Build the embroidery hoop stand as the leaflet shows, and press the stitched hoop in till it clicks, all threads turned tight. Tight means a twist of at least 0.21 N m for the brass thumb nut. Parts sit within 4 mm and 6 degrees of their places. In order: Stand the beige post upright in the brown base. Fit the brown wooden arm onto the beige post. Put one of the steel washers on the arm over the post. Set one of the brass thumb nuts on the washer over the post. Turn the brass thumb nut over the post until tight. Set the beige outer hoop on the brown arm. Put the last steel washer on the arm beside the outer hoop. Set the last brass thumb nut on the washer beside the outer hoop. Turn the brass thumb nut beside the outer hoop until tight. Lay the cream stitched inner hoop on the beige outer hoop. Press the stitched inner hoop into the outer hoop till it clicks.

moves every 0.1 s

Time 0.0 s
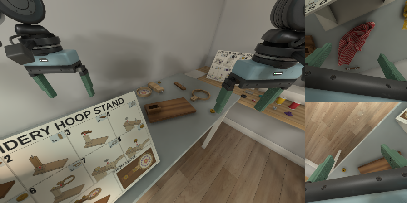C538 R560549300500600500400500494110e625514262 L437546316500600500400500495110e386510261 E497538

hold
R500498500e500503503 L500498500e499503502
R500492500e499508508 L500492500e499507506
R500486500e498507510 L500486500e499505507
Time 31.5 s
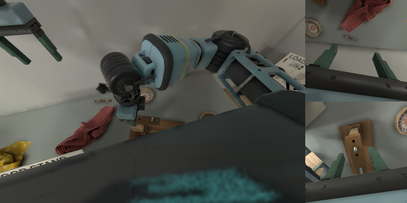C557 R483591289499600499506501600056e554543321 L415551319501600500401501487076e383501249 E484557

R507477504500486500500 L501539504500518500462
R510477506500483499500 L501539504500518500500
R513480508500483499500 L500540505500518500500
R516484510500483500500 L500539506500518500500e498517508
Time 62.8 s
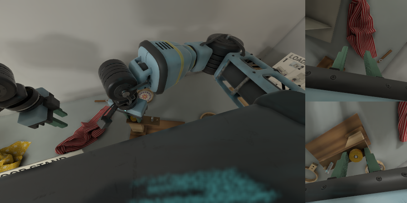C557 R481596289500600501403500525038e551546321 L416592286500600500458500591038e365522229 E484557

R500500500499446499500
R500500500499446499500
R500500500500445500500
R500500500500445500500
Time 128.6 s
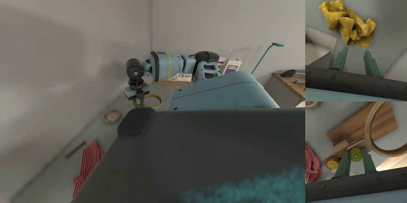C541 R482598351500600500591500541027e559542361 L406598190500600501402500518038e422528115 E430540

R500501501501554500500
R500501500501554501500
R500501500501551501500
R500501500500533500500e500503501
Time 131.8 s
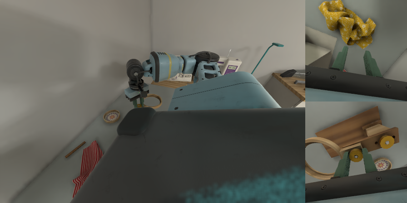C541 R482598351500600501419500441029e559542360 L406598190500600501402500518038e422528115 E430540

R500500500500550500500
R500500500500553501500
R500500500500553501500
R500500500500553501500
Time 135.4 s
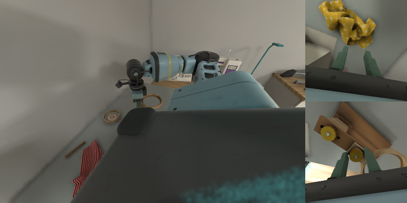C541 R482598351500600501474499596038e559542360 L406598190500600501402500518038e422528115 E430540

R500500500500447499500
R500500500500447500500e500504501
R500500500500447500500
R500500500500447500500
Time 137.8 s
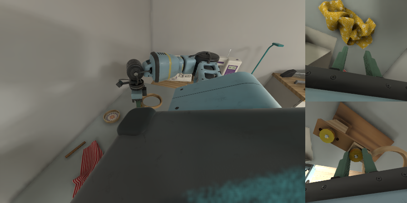C541 R482598350500600500501500600028e559542360 L406598190500600501402500518038e422528115 E430540

R500500501501550500500
R500500501501549500500
R500500501501544500500
R500500501501536500500
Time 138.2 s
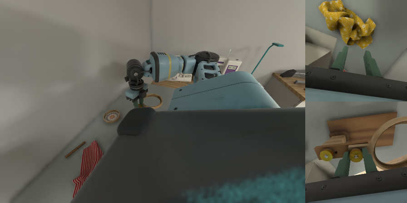C541 R482598351500600501563500578029e559542360 L406598190500600501402500518038e422528115 E430540

R500500500500521500500
hold
R500500500500501500500
hold
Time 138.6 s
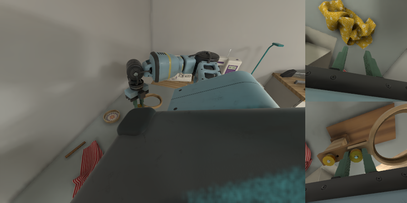C541 R482598351500600501572500569027e559542360 L406598190500600501402500518038e422528115 E430540

R500500500500503500500
R500500500500522500500
R500500500500539500500
R500501500501531500500
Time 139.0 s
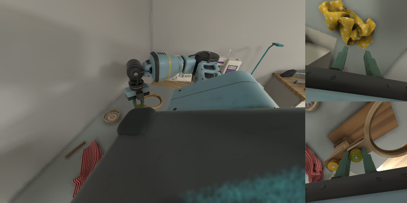C541 R482598351500600501591500541027e559542361 L406598190500600501402500518038e422528115 E430540

hold
R500501500500504500500
hold
hold
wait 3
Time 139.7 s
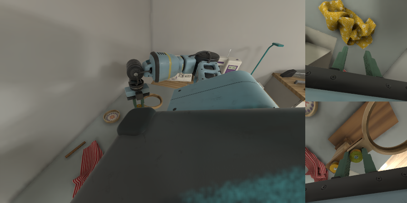C541 R482599351500600501593500537027e559542360 L406598190500600501402500518038e422528115 E430540

Re500494499
R500500500
Re499491499
hold
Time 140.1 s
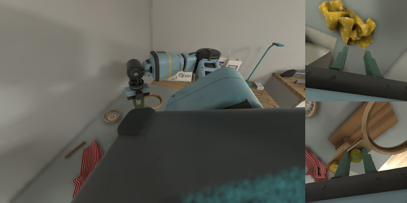C541 R482598351500600501593500536027e559539360 L406597190500600501402500518038e422528115 E430540

Re499490499
Re499489499
Re499488499
Re498488499
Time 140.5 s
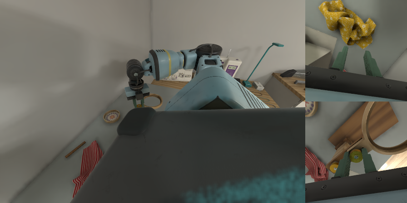C541 R482599351500600501593500536027e558535360 L406598190500600501402500518038e422529115 E430540

Re498484498
Re497481497
Re496477496
Re494475495
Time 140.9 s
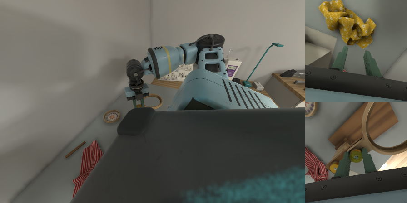C541 R482599351500600501593500536027e557527359 L406598190500600501402500518038e422528115 E430540

Re493471493
Re493477494
hold
hold
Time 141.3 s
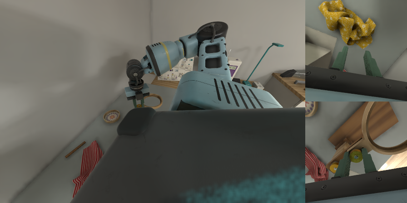C541 R482599351500600501593500536027e555518357 L406598190500600501402500518038e422528115 E430540

hold
R500500500500501500515
hold
hold
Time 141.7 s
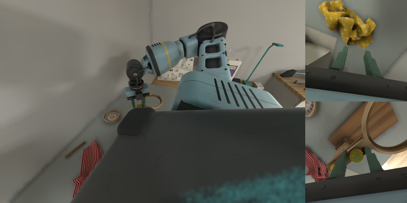C541 R482599351500600501593500536042e555518357 L406598190500600501402500518038e422528115 E430540

hold
R500496501
R499487501500499500500
R496483505500497500500
R490487513500494500500
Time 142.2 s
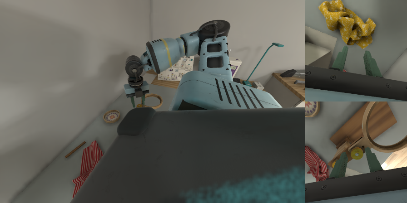C541 R481594352500600501593500537042e555517356 L406598190500600501402500518038e422528115 E430540

R483495520500491500486
R477502524500489500500
R473507525500487500500e473505508
R470512523500486500500e465491504
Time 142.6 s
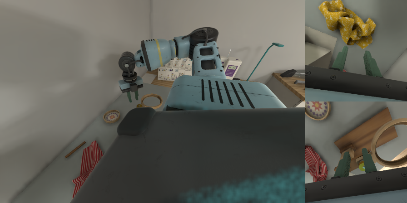C541 R472594361500600500586500552028e548521359 L406598190500600500402500518038e422528115 E430540

R468515520500486500500
R465520517500485500500
R462525515500484500500
R460529511500483501500
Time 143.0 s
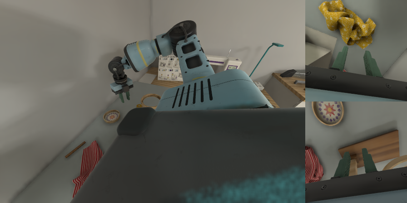C541 R458603369501600500572500569028e528518360 L406598190500600500402500518038e422528115 E430540

R460532507500483501500
R462534502501483501500
R463536498501482501500
R464537495500482501500
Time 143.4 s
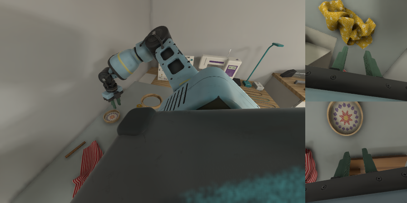C541 R441617371500600500551500586028e507523359 L406598190500600501402500518038e422528115 E430540

R465537492500483500500
R467537488500483500500
R469537486500483501500
R475532486500485501500
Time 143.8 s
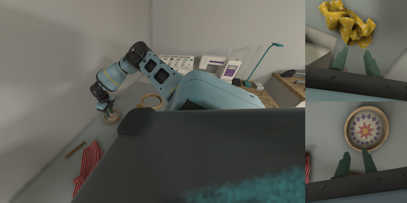C541 R427634366500600499528500596028e489535354 L406598190500600501402500518038e422528115 E430540

R481525488501488500500
R488514492501493501500
hold
R500500500
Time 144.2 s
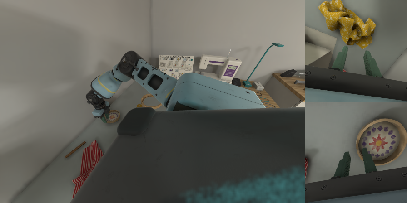C541 R421641363500600500516500599028e483540350 L406598190500600501402500518038e422528115 E430540

hold
hold
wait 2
R500500501
hold
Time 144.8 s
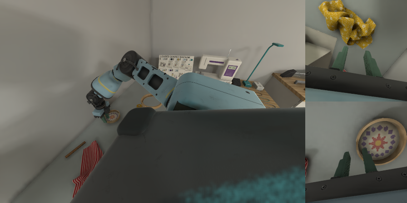C541 R421641363500600500516500599028e483540350 L406598190500600501402500518038e422528115 E430540

hold
R500506501
R500511501500500499500
R501514501
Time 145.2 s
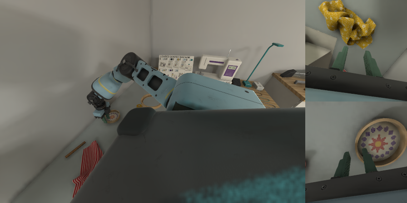C541 R422643363500600500517500599028e482542350 L406598190500600501402500518038e422528115 E430540

R500512501
R501508501
R500502500
hold
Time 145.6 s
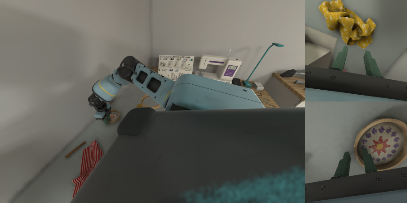C541 R422647363500600500517500599028e481545349 L406598190500600501402500518038e422528115 E430540

R500500500500500500472
hold
hold
hold
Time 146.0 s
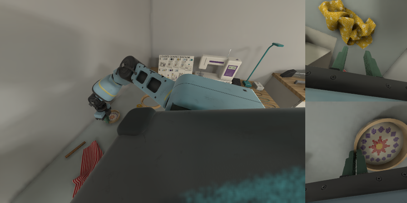C541 R422647363500600500517500599004e481545349 L406598190500600501402500518038e422528115 E430540

hold
hold
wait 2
R501484501
R503467502e513479508
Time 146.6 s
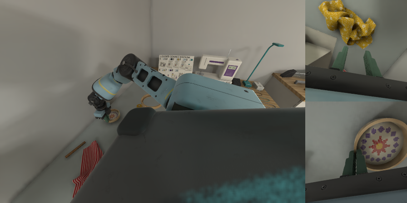C541 R422642364500600500517500599004e482543350 L406598190500600501402500518038e422528115 E430540

R508454504
R515451506
R519449508
R524451508
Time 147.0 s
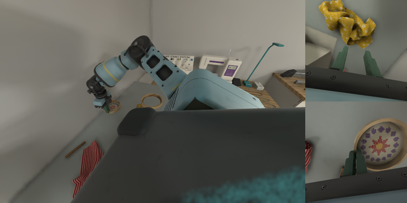C541 R429620366500600500517500599004e493529355 L406597190500600501402500518038e422528115 E430540

R528452507
R531454507
R535458506e546484509
R538461506499501499500e548491509
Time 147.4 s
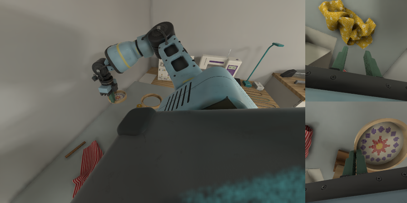C541 R442601369500600500517500599004e511519359 L406598190500600501402500518038e422528115 E430540

R541466505499503499500e550498508
R543472503500505499500
R546478502500511499500
R546482501500515499500
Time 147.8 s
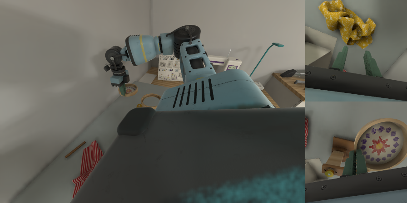C541 R461589370500600500528500596004e534521361 L406598190500600501402500518038e422528115 E430540

R542490499500515499500
R536496498500513499500
R532499498500512499500
R531502497500511500500e520580499
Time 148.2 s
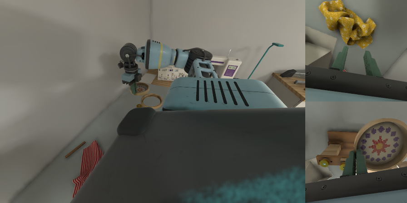C541 R476587369499600500546500589004e551540363 L406598190500600501402500518038e422528115 E430540

R533506495500512500500e516580492
R538509496499514499500e517561486
R535510496500513499500e521536485
R531512495500512499500e525518486
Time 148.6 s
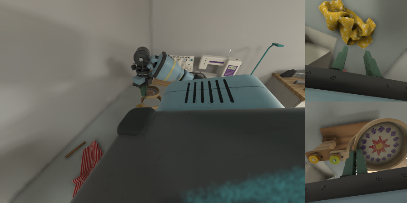C541 R490591367498600500561501579004e559568358 L406598190500600501402500518038e422528115 E430540

R522509496500509498500e518507491
Re508501497
hold
hold
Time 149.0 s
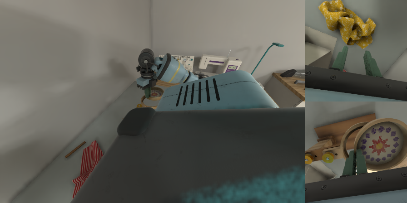C541 R495592366500600500566500575004e564569355 L406598190500600501402500518038e422528115 E430540

hold
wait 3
R500501500
hold
hold
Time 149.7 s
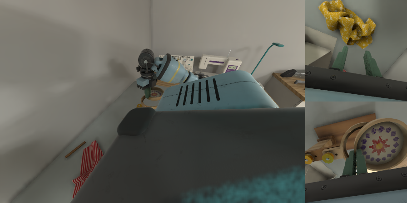C541 R495592366500600500566500575004e564569355 L406598190500600501402500518038e422528115 E430540

R496503491500500501500e502496500
R492505483e501489502
R491505481e502486503
R493504485499500501500e501489502
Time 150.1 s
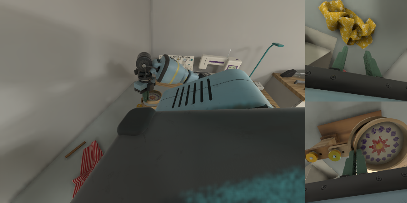C541 R491594360499600500566501575004e564566356 L406598190500600501402500518038e422528115 E430540

R496504491e500492501
R499505497e501498500
R500504500e500502499
R500504500
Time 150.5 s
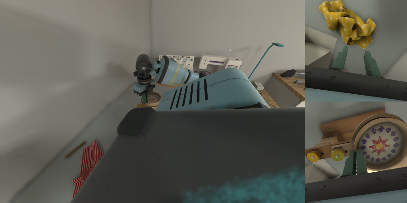C541 R491596358498600499566502575004e565565356 L406598190500600501402500518038e422529115 E430540

R500506500
R500509500
R499506500
hold
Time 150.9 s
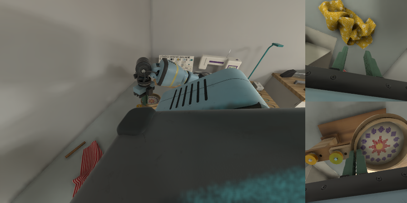C541 R490599358499600499566502575004e565565356 L406598190500600501402500518038e422528115 E430540

R500500500
hold
R500500500500500500518
hold
hold
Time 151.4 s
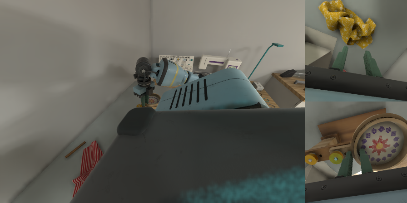C541 R490599358499600499566502575022e565565356 L406598190500600501402500518038e422528115 E430540

hold
R500499500500500500540
R502494502500500500540
R504489505500500500540e504498500
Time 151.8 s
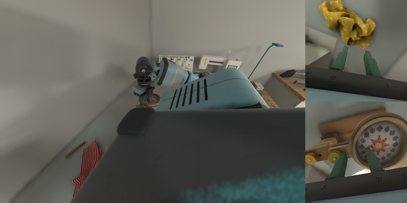C541 R491598359499600499566502575050e565565356 L406598190500600501402500518038e422528115 E430540

R509491510500500501540e507498497
R514497515500500500540e510499495
R516499518500500500531e512499494
R515501517e511500494
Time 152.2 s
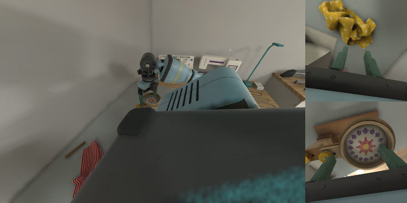C541 R496595365498600499566502575108e570564354 L406598190500600501402500518038e422528115 E430540

R511503514e509499495
R508507509e507498496
R504509505
R501508502
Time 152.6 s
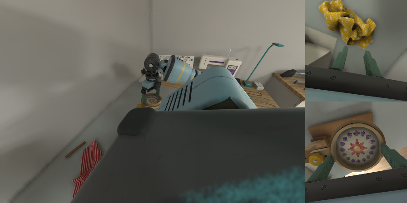C541 R500597369498600499566502575110e573564352 L406598190500600501402500518038e422528115 E430540

R500509500
R499510500
R499512499
R499514499
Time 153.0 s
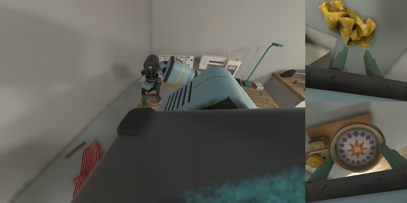C540 R500599370499600501566499575110e573564352 L406598190500600501402500518038e422528116 E430540

hold
R499510498
R498501498
R498491497496500503460
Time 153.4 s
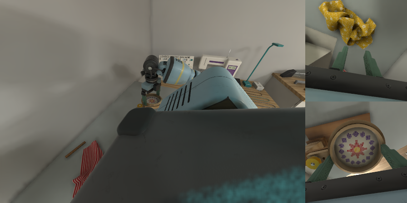C541 R500599369501600502566498575110e572564352 L406598190500600501402500518038e422528115 E430540

R495488494497500503460
R494490492499500502460
R492495491500500501460
R490499489500501500460
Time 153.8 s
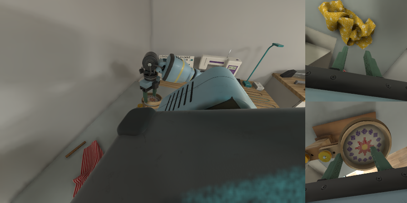C540 R497595365497600499565502576058e571563354 L406598190500600501402500518038e422528116 E430540

R489501488500501499468
R489501488
R490502489
R492503489
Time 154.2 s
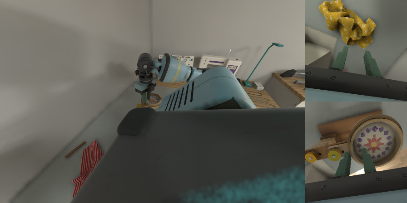C541 R492595360498600499566502575026e567560356 L406598190500600501402500518038e422528115 E430540

R495503493
hold
hold
hold
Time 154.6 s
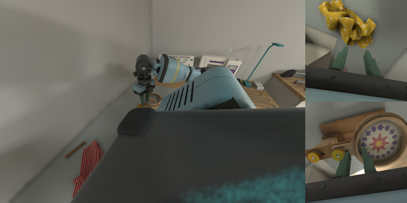C541 R491596358498600499566501575026e566559356 L406598190500600501402500518038e422528115 E430540

R500505501
R500510503500499500474
R501508503
hold
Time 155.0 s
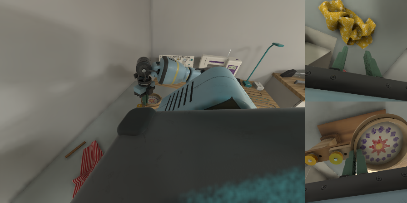C541 R491599359498600499565502576004e567559356 L406598190500600501402500518038e422528115 E430540

R500500500
hold
R499499500
R499497500
hold
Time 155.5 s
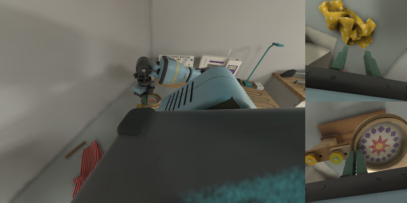C541 R491598359498600499565502576004e567559356 L406598190500600501402500518038e422528115 E430540

hold
hold
R500501500
R500503500
hold
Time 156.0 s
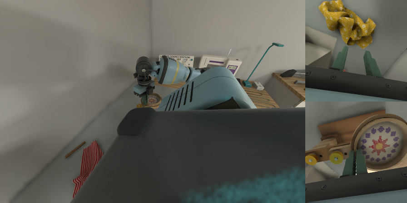C541 R491599359498600499565501576004e567559356 L406598190500600501402500518038e422528115 E430540

hold
hold
R500500500500500500518
hold
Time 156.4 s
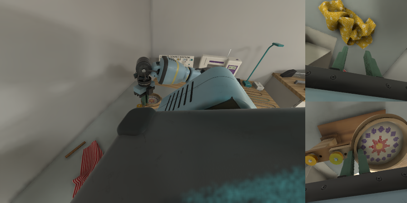C541 R491599359498600499565501576018e567559356 L406598190500600501402500518038e422528115 E430540

hold
hold
R501497501500500500540
R503491503500500500540
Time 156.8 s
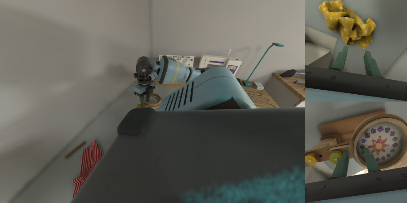C541 R491598359498600499565501576043e567559356 L406598190500600501402500518038e422528115 E430540

R506489507500500500540
R510494512499500500540
R514499516499500500540
R515500517500500500531e509505494
